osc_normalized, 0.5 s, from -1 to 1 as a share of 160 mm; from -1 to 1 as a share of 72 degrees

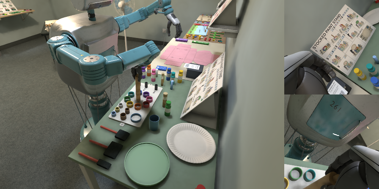R 394 -41 941, 0 0 -100, -87 50 0, 20, tips 15 29 124, 21 64 126, 4 65 125. L 449 385 1072, 0 0 -100, -96 29 0, 43, tips 15 -18 124, 21 -76 126, 4 -77 125. Base. Camera 777 -722 1419, -37 70 -61, 89 45 -1

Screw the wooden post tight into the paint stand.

[-0.009, 0.001, -0.002, 0.002, -0.003, -0.762, 0.90, 0.004, 0.032, -0.013, 0.000, -0.017, -0.011, 0.000, -0.013, -0.002, 0.000, 0.000, 0.000, 0.000, 0.000, 0.000, 0.09, 0.000, 0.000, 0.000, 0.000, 0.000, 0.000, 0.000, 0.000, 0.000, 0.000, 0.000, 0.000]
